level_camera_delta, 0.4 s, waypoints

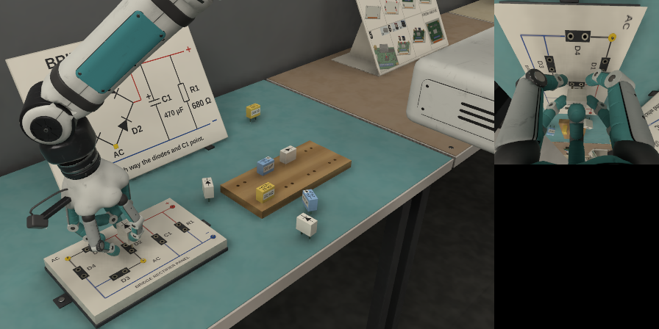R -207 563 689, 23 96 17, 15 -21 97, 38, tips 0 -37 146, 35 -11 147, 13 20 148, 12 -17 93, -23 -6 148. Camera 632, 0 53 85, 100 -1 0

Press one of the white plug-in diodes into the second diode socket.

R501503499499499500485t500499500i500500500m489491494r500500500l512508494
